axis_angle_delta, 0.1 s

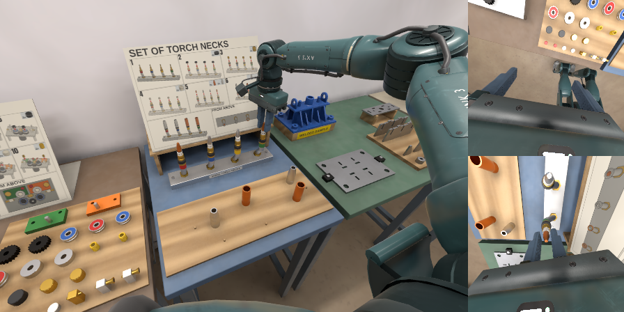R 575 -347 960, 0 0 -100, 97 24 0, 20. L 314 364 1067, 0 0 -100, 0 -100 0, 110. Base. Head -24 41. Camera 106 -34 1314, 69 -31 -65, -41 -91 0

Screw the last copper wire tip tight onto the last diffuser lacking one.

right position: 0.0 0.0 0.0; rotation: -0.01 -0.02 1.00 27.5
left position: 0.0 0.0 0.0
base: 0.0 0.0 0.0
